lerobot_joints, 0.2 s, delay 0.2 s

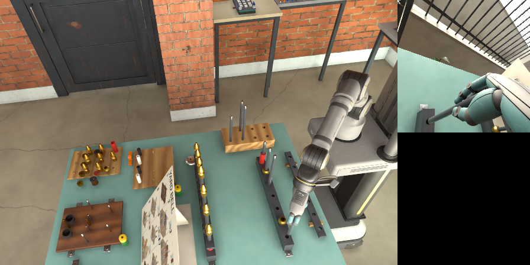R joints -39 33 10 75 -3 35 -3, 450 434 175, 0 1 -100, 64 77 1, 4, tips 13 32 104, 20 48 105, 5 48 105. Torso joints 550. Base. Camera 758 850 1070, -4 -68 -73, -99 12 -5
{"j1.pos": -39.1, "j2.pos": 32.9, "j3.pos": 9.6, "j4.pos": 74.8, "j5.pos": -3.0, "j6.pos": 35.2, "j7.pos": -2.6, "grip.pos": 5, "thumb_x.pos": 13.4, "thumb_y.pos": 31.9, "thumb_z.pos": 104.0, "index_x.pos": 19.9, "index_y.pos": 48.3, "index_z.pos": 104.8, "middle_x.pos": 4.7, "middle_y.pos": 48.2, "middle_z.pos": 105.1, "t1.pos": 549.8, "forward.pos": 0.0, "left.pos": 0.0, "turn_left.pos": 0.0}

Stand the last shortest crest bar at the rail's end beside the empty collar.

{"j1.pos": -39.3, "j2.pos": 33.5, "j3.pos": 9.4, "j4.pos": 75.0, "j5.pos": -3.2, "j6.pos": 34.2, "j7.pos": -2.4, "grip.pos": 0, "thumb_x.pos": 13.3, "thumb_y.pos": 41.2, "thumb_z.pos": 100.8, "index_x.pos": 19.0, "index_y.pos": 44.3, "index_z.pos": 103.5, "middle_x.pos": 4.6, "middle_y.pos": 43.1, "middle_z.pos": 102.8, "t1.pos": 549.9, "forward.pos": 0.0, "left.pos": 0.0, "turn_left.pos": 0.0}
